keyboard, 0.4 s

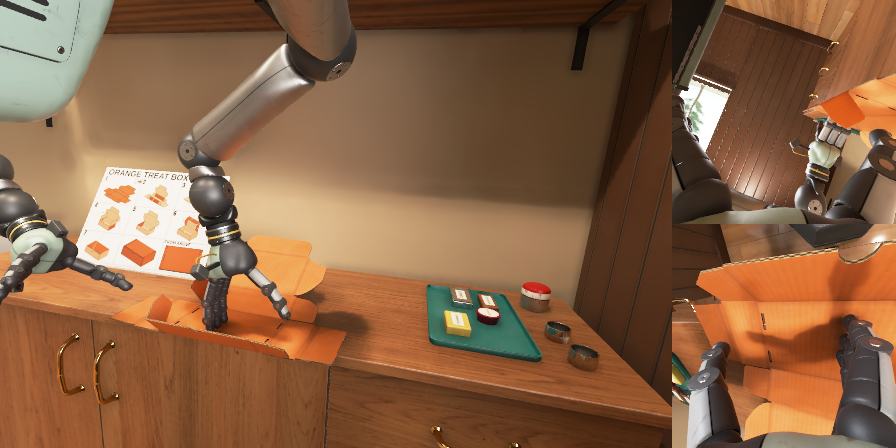R -148 312 602, 30 95 -8, -92 31 24, 126, tips 0 -74 145, 23 72 147, 0 72 147, -23 73 147. L -411 253 533, 77 49 -41, 29 31 91, 126, tips 0 101 125, 23 -103 128, 0 -103 128, -23 -103 128. Base. Camera 354, 1 21 98, 100 -6 0

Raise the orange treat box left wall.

R> index 0 1 -1 L> a10 f60 s26 q13
